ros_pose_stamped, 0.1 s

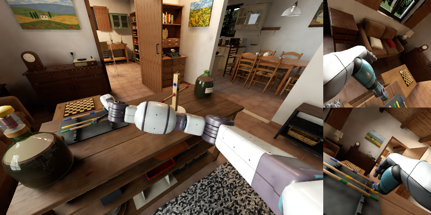R 932 -8 121, 60 8 -79, 79 8 61, 22, tips 21 37 153, 34 79 155, 10 80 155. L 649 532 358, 78 -36 -51, -22 -92 31, 119, tips 21 14 152, 30 -130 154, 6 -130 154. Base. Camera 244 -39 524, 75 -37 -55, -44 -90 0
right_pose: {position: {x: 0.9318, y: -0.0076, z: 0.1208}, orientation: {x: 0.632, y: 0.706, z: 0.242, w: 0.211}}
right_gripper: {position: 0.0222}
right_thumb: {thumb_x: 0.0211, thumb_y: 0.0368, thumb_z: 0.1532}
right_index: {index_x: 0.0337, index_y: 0.0790, index_z: 0.1548}
right_middle: {middle_x: 0.0097, middle_y: 0.0798, middle_z: 0.1550}
left_pose: {position: {x: 0.6489, y: 0.5323, z: 0.3585}, orientation: {x: 0.868, y: -0.027, z: 0.456, w: 0.195}}
left_gripper: {position: 0.1190}
left_thumb: {thumb_x: 0.0214, thumb_y: 0.0135, thumb_z: 0.1519}
left_index: {index_x: 0.0299, index_y: -0.1296, index_z: 0.1536}
left_middle: {middle_x: 0.0058, middle_y: -0.1301, middle_z: 0.1545}
base: {forward: 0.0000, left: 0.0000, turn_left: 0.000}

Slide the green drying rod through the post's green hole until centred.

right_pose: {position: {x: 0.9438, y: 0.0363, z: 0.1009}, orientation: {x: 0.643, y: 0.694, z: 0.239, w: 0.219}}
right_gripper: {position: 0.0220}
right_thumb: {thumb_x: 0.0212, thumb_y: 0.0366, thumb_z: 0.1532}
right_index: {index_x: 0.0337, index_y: 0.0789, index_z: 0.1548}
right_middle: {middle_x: 0.0097, middle_y: 0.0792, middle_z: 0.1549}
left_pose: {position: {x: 0.6488, y: 0.5326, z: 0.3586}, orientation: {x: 0.868, y: -0.028, z: 0.456, w: 0.195}}
left_index: {index_x: 0.0299, index_y: -0.1295, index_z: 0.1536}
left_middle: {middle_x: 0.0058, middle_y: -0.1300, middle_z: 0.1545}
base: {forward: 0.0000, left: -0.0001, turn_left: 0.000}
